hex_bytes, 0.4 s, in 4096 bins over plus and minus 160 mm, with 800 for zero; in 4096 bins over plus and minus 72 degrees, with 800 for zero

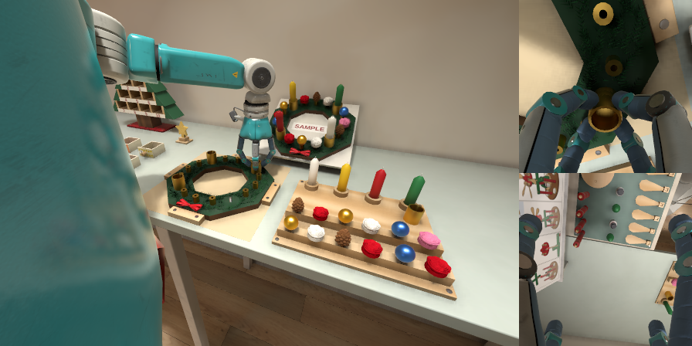R 512 -93 -59, 0 100 0, -55 0 83, 126, tips 0 -73 123, 72 0 123, 0 72 123, -72 0 123. L -10 279 521, -1 100 0, 2 0 100, 22, tips 0 17 123, 17 0 123, 0 -18 123, -18 0 123. Base. Head 57 31. Camera 314, 0 51 86, 100 0 0

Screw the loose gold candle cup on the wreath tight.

8008008008008008000008008008008008008008008008008008008008067FC7F47F87F7A64F1E800800800800800800800800800800800800800800800800800
